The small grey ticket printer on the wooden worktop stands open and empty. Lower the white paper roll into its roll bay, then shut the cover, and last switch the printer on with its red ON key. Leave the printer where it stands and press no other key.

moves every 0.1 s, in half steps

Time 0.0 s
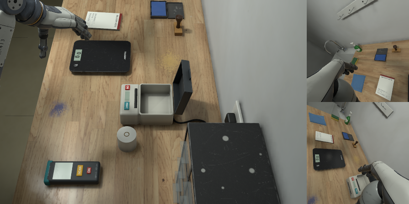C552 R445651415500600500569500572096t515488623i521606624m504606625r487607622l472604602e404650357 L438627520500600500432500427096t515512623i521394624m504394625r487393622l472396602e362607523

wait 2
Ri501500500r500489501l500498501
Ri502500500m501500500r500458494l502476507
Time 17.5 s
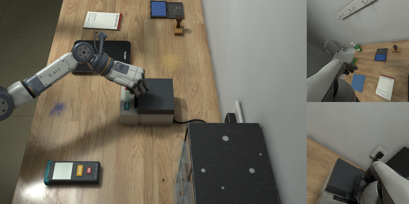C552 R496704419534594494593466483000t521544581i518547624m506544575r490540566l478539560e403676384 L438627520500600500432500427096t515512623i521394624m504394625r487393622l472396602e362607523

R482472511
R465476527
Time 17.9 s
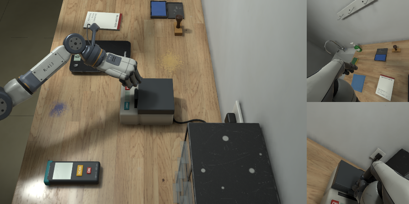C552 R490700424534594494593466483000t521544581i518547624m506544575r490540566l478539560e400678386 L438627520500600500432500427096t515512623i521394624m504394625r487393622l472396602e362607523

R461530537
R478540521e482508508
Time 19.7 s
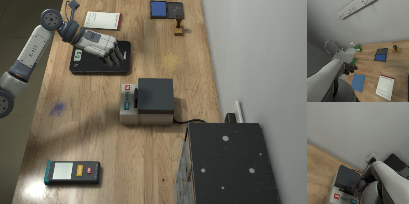C552 R475683430534594494592466483000t521544581i517547624m506544575r490540566l478539560e401679389 L438627520500600500432500427096t515512623i521394624m504394625r487393622l472396602e362607523

R483468501
R492484500
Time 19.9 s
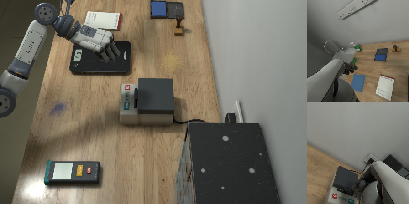C552 R473679430534594494592466483000t521544581i517547624m506544575r490540566l478539560e402679389 L438627520500600500432500427096t515512623i521394624m504394625r487393622l472396602e362607523

hold
hold
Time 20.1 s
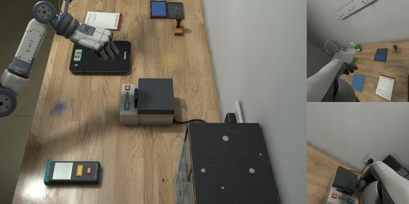C552 R473678430534594494592466483000t521544581i517547624m506544575r490540566l478539560e402679389 L438627520500600500432500427096t515512623i521394624m504394625r487393622l472396602e362607523

hold
Rt500501502i499504501
Rt499499517i499518504m499501511r500499505l500500501
Rt496481538i498537504m498509532r500501524l501498514
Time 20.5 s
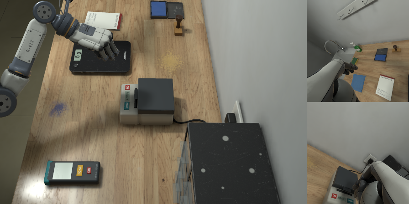C552 R473678430534594494592466483000t521544585i517551626m506543577r490540567l478539560e402679389 L438627520500600500432500427096t515512623i521394624m504394625r487393622l472396602e362607523

Rt495458540i502546501m498538546r498527550l499510538
Rt495448524i504539497m498559537r497554549l494542546
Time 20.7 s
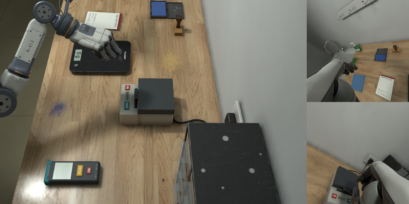C552 R473678430534594494592466483024t518527618i516579629m504554608r489542594l478536578e402679389 L438627520500600500432500427096t515512623i521394624m504394625r487393622l472396602e362607523

Ri505527495m500552517r497563528l493562528
Rt499482498m500525502r500536506l496553503
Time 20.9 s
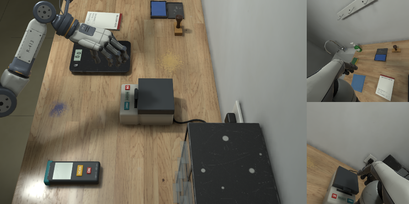C552 R473678430533594494593466483088t515494625i520597627m504597626r487588624l473576610e402679389 L438627520500600500432500427096t515512623i521394624m504394625r487393622l472396602e362607523

Rt500494498m500509499r501517498l500523495
Rt500497499r501507498l500510495
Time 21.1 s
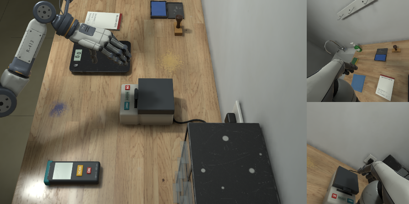C552 R473678430533594494593466483096t515490624i521602625m504603625r487600623l472598606e402679389 L438627520500600500432500427096t515512623i521394624m504394625r487393622l472396602e362607523

Rr500506499
hold
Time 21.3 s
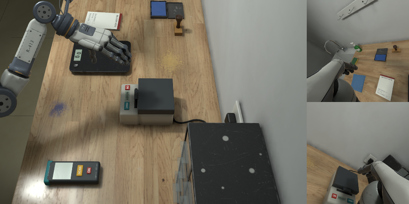C552 R473678430534594494592466483096t515488623i521603625m504606625r488606622l472603603e402679389 L438627520500600500432500427096t515512623i521394624m504394625r487393622l472396602e362607523

hold
hold
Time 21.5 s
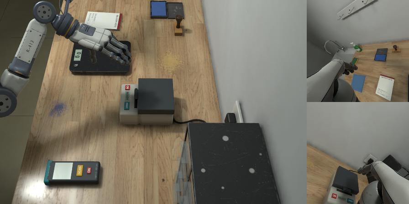C552 R473678430534594494592466483096t515488623i521603625m504606625r487607622l472604602e402679389 L438627520500600500432500427096t515512623i521394624m504394625r487393622l472396602e362607523

hold
hold
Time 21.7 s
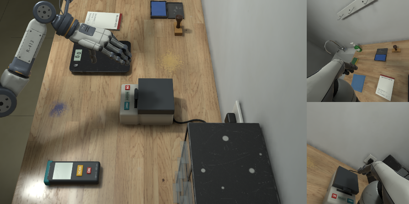C552 R473678430534594494592466483096t515488623i521603625m504606625r487607622l472604602e402679389 L438627520500600500432500427096t515512623i521394624m504394625r487393622l472396602e362607523

hold
hold
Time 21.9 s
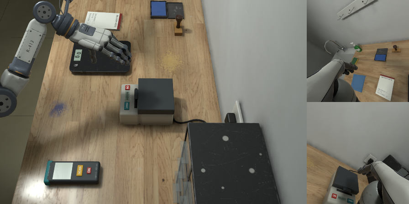C552 R473678430534594494592466483096t515488623i521603625m504606625r487607622l472605602e402679389 L438627520500600500432500427096t515512623i521394624m504394625r487393622l472396602e362607523

hold
hold
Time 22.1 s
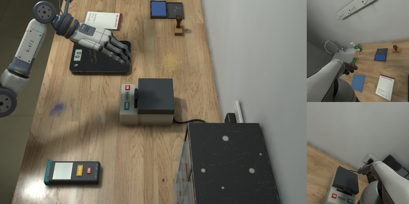C552 R473678430534594494593466483096t515488623i521603625m504606625r487607622l472605602e402679389 L438627520500600500432500427096t515512623i521394624m504394625r487393622l472396602e362607523

done
